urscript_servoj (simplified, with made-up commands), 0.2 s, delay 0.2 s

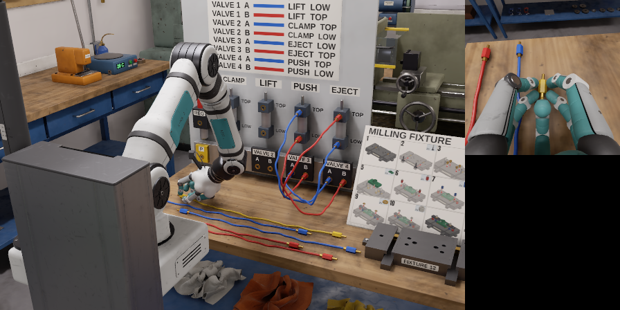R joints -5 50 102 76 50 0, 595 238 17, 7 76 -65, 54 -57 -61, 24, tips 0 -24 147, 24 -8 147, 9 12 147, 12 -17 93, -13 -5 147. Torso joints 716. Base. Camera -719 -664 799, 81 45 -38, 47 -88 -3
servoj([-0.0895, 0.8697, 1.7858, 1.3305, 0.8804, 0.0076])
rq_move(217)
set_thumb([0.000, -0.024, 0.147])
set_index([0.024, -0.008, 0.147])
set_middle([0.009, 0.012, 0.147])
set_ring([0.012, -0.017, 0.093])
set_little([-0.013, -0.005, 0.147])
set_torso([0.716])
set_base([0.000, 0.000, 0.0000])

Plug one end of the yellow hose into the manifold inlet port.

servoj([-0.0881, 0.8727, 1.8026, 1.3769, 0.8708, -0.0162])
rq_move(215)
set_middle([0.007, 0.014, 0.147])
set_ring([0.012, -0.017, 0.094])
set_little([-0.016, -0.002, 0.146])
